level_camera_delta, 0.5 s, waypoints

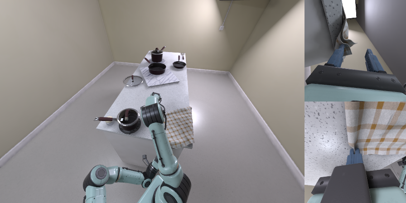R -17 704 521, -18 98 -12, 54 0 -84, 3. L 92 708 271, 61 -42 68, -10 -88 -46, 59. Camera 1624, 0 69 72, 100 0 0

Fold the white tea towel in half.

R500500500500500500502 L494512488514500497500
